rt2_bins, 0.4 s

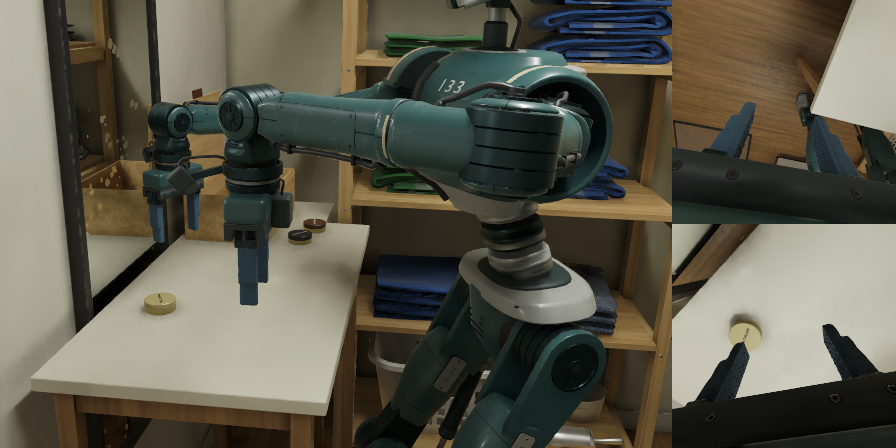R 533 -246 130, -1 -1 -100, -73 -69 1, 79. L 441 258 217, 0 -1 -100, -30 -95 1, 60. Base. Camera 527 1045 542, -22 -93 -30, -97 22 2

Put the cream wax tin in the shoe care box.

0 147 175 104 129 128 149 63 128 128 128 128 128 128 117 128 128 128
